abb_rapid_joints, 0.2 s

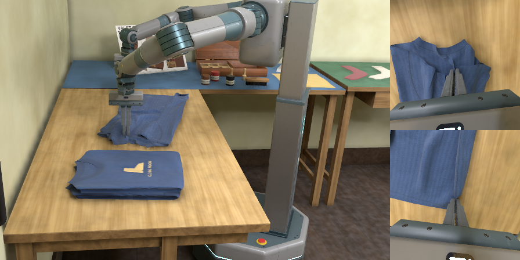R joints 80 6 -98 66 83 -74 -55, 700 28 47, 6 3 -100, 89 45 6, 4. L joints 87 74 -116 110 78 -63 -26, 470 485 19, 0 0 -100, 91 41 0, 4. Torso joints 745. Base. Camera -289 2004 710, 28 -89 -37, -95 -32 5
T_ROB_R: MoveAbsJ [80.3,6.0,-98.4,65.6,82.7,-74.3,-55.3], vmax, fine, tool0;
T_ROB_R: g_MoveTo 4.0;
T_ROB_L: MoveAbsJ [87.0,74.2,-116.4,110.1,77.8,-63.0,-26.5], vmax, fine, tool0;
T_ROB_L: g_MoveTo 4.3;
Set_torso [745.2];
Set_base [0.0,0.0,0.0];

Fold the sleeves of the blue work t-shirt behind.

T_ROB_R: g_MoveTo 6.1;
T_ROB_L: MoveAbsJ [87.9,74.8,-115.8,110.6,78.4,-64.2,-26.7], vmax, fine, tool0;
T_ROB_L: g_MoveTo 0.0;
